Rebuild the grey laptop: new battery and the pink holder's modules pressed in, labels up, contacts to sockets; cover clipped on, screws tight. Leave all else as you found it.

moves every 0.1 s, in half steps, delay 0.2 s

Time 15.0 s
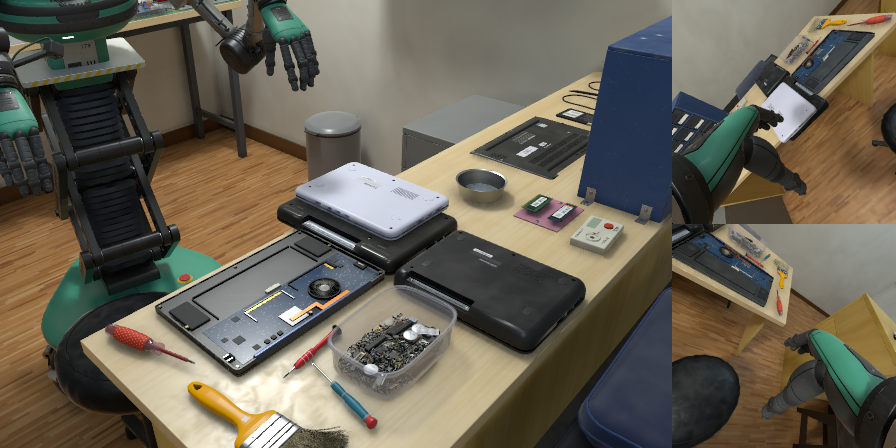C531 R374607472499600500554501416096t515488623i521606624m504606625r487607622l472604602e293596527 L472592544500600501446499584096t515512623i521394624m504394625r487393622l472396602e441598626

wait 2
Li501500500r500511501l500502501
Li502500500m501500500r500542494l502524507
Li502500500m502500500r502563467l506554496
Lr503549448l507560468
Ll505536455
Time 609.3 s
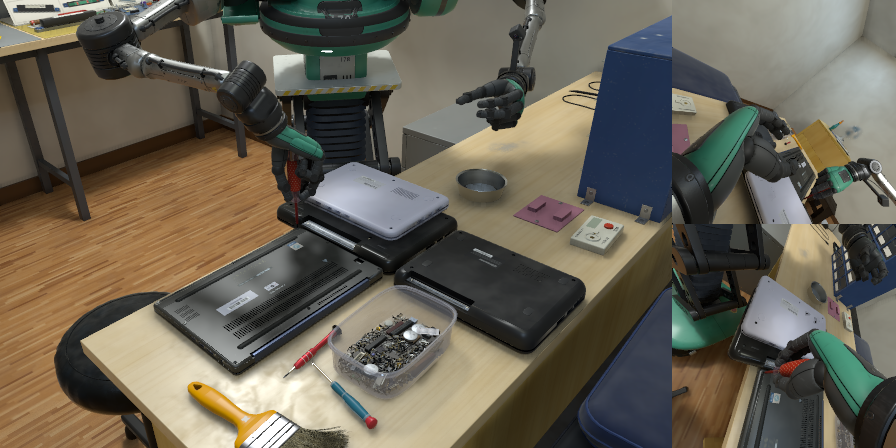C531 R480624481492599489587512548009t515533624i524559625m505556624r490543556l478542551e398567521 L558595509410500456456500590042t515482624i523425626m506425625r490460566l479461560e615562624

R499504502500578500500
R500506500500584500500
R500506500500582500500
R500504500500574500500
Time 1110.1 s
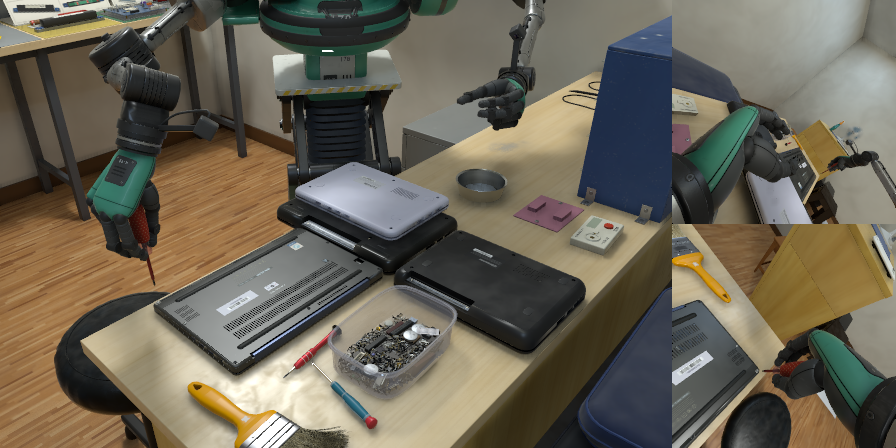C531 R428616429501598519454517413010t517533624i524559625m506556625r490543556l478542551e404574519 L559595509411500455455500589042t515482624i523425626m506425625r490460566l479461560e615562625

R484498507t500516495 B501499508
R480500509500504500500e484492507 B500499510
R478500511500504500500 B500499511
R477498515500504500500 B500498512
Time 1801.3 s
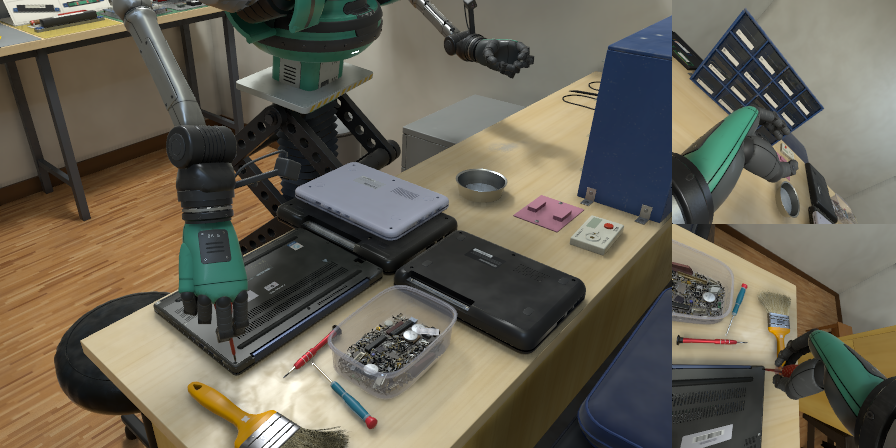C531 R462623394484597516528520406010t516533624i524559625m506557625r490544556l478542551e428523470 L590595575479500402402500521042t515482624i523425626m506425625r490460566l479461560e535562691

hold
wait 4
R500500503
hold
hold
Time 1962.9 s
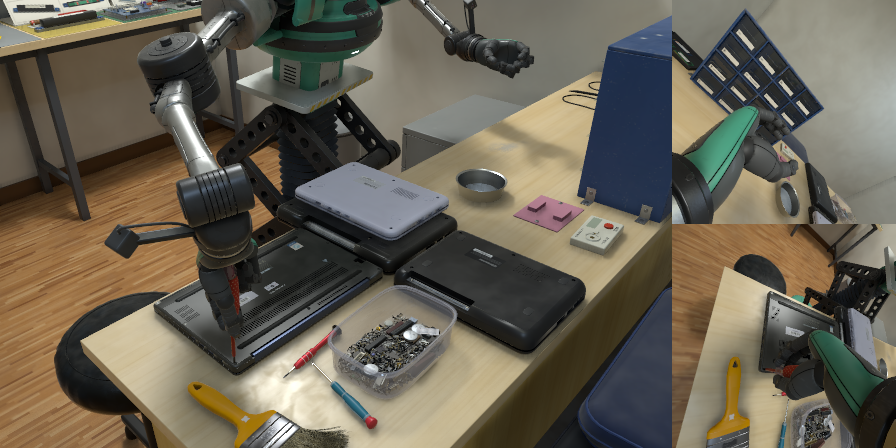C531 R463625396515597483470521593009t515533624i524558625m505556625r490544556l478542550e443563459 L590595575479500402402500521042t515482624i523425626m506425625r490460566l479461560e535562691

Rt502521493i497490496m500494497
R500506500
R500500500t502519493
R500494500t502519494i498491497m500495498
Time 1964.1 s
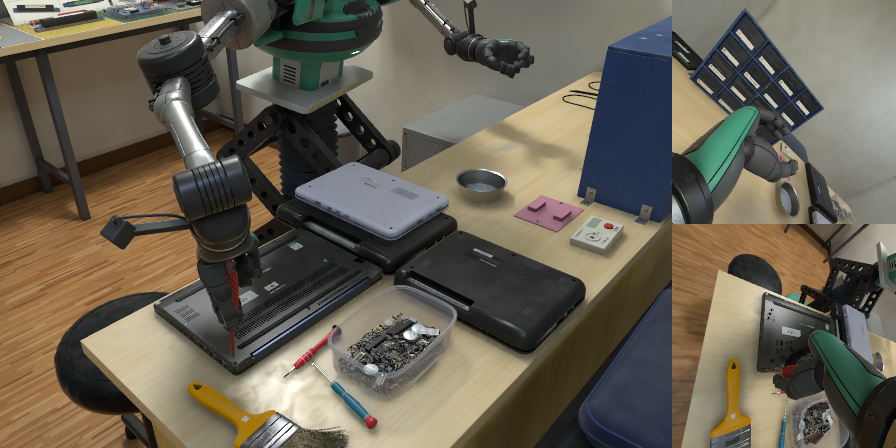C531 R464622396514598483472520594010t516533624i525558625m505556625r490544556l478542550e443562459 L590594575479500402402500521042t515482624i523425626m506425625r490460566l479461560e535562691

R497500500499392502500
R497502500500394500500
R499502502500394500500t501517494
R500500500499394502500
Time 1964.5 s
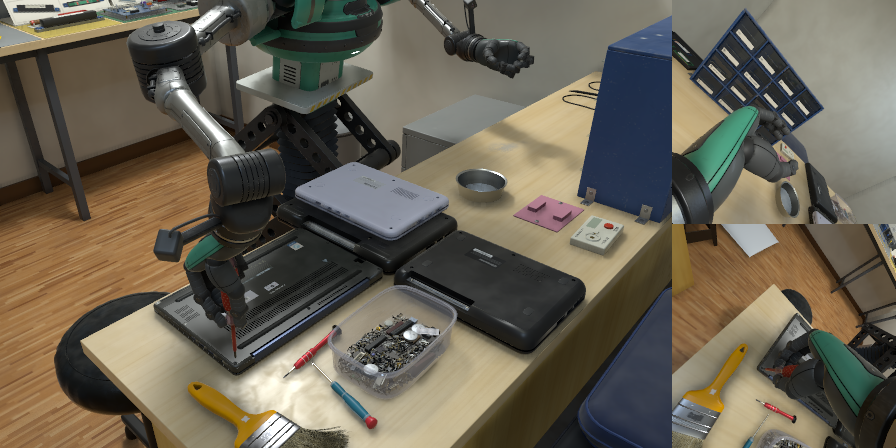C531 R464622396522598496418521554010t516533624i525558625m505556625r490544556l478542550e439558460 L590595575479500402402500521042t515482624i523425626m506425625r490460566l479461560e535562691

R500500500499394502500
R500500500500394500500
R500500500500394500500
R500498500500394500500
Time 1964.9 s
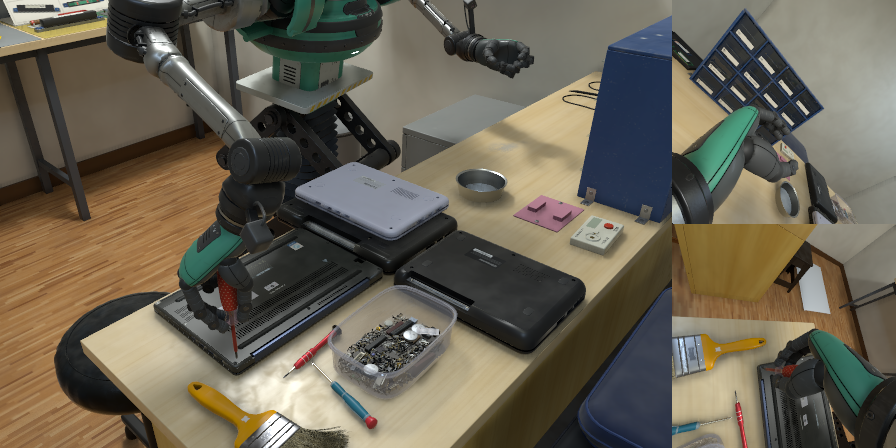C531 R463623397518598512404520481010t516533624i525558625m505556625r490544556l478542550e433542462 L590594575479500402402500521042t515482624i523425626m506425625r490460566l479461560e535562691

R500498500498394499500
R500498500498394499500
R501498498498396499500
R503498497498398499500
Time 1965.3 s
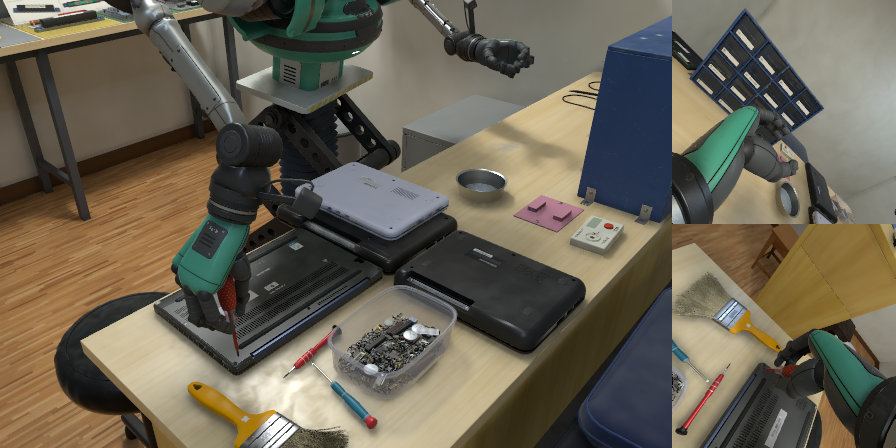C531 R463623397503597522445520419010t516533624i525558625m505556625r490544556l478542550e431527466 L590594575479500402402500521042t515482624i523425626m506425625r490460566l479461560e535562691

R503498497497404497500
R500498497496436499500
R500498497498474499500
R501500498500494500500
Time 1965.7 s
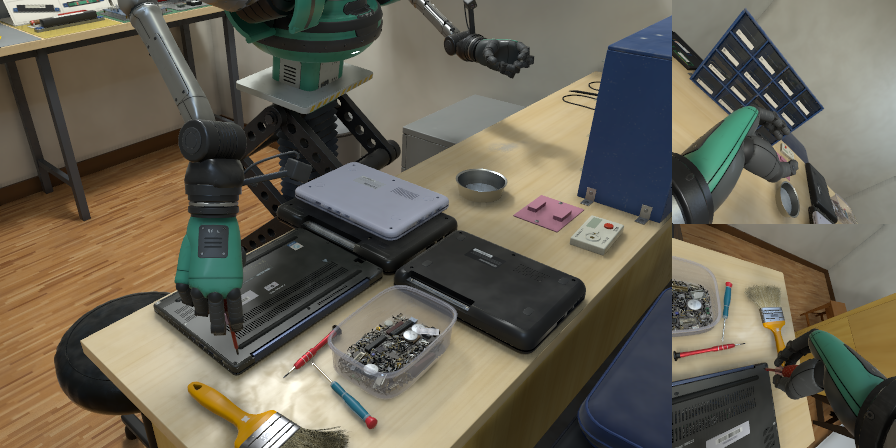C531 R462623397488597519515521403010t516533624i525558625m505556625r490544556l478542550e428521471 L590595575479500402402500521042t515482624i523425626m506425625r490460566l479461560e535562691

hold
hold
R499502492
R497506487
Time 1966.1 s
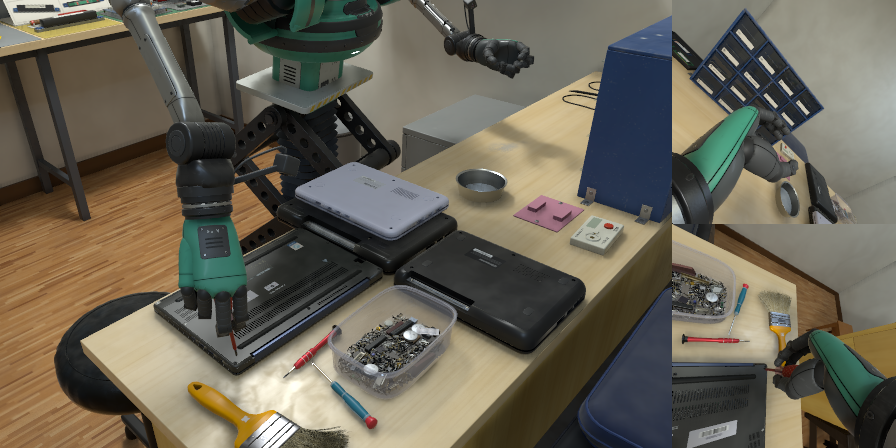C531 R462623396485598516527520406010t516533624i525558625m505556625r490544556l478542550e427522471 L590595575478500402402500522042t515482624i523425626m506425625r490460566l479461560e535562691

R498506490
hold
R500502500
R500504500
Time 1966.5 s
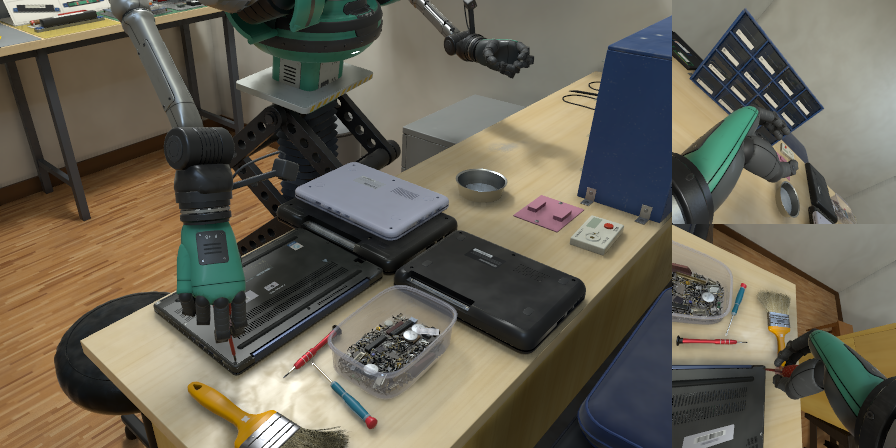C531 R462624395486598517526520406010t516533624i525558625m505556625r490544556l478542550e427524470 L590594575479500402402500521042t515482624i523425626m506425625r490460566l479461560e535562691

hold
hold
R500504500501502498500
R500504500501516498500
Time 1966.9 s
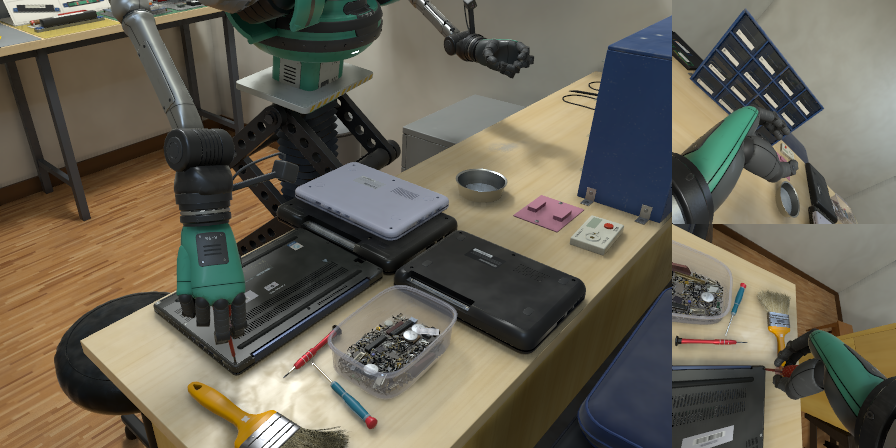C531 R462624395486598516526520406010t516533624i525558625m505556625r490544556l478542550e427524470 L590595575479500402402500521042t515482624i523425626m506425625r490460566l479461560e535562691

R499504502500532500500
R500506503502548501500
R500506503502558501500
R500506503502560501500
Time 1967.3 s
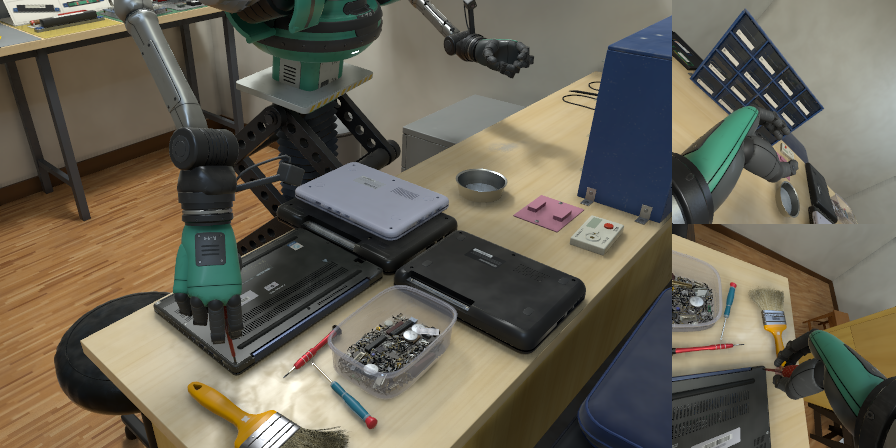C531 R462624395489598518512519403010t516533624i525558625m505556625r490544556l478542550e428523470 L590594575479500402402500521042t515482624i523425626m506425625r490460566l479461560e535562691

R500504503502554501500
R499504502501534498500
R499506502501514498500
hold
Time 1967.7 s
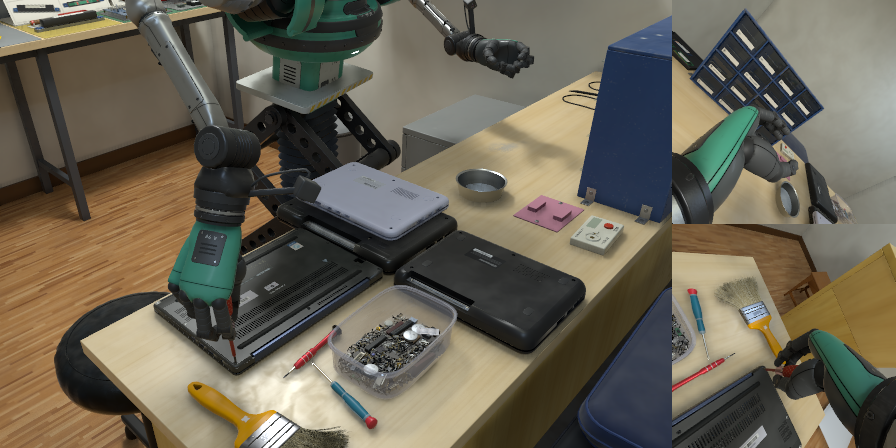C531 R462624395496598521473520406010t516533624i525558625m505556625r490544556l478542550e430524468 L590595575479500402402500521042t515482624i523425626m506425625r490460566l479461560e535562691

hold
R502504501500502500500
R502506501502516501500
R499506502502532501500
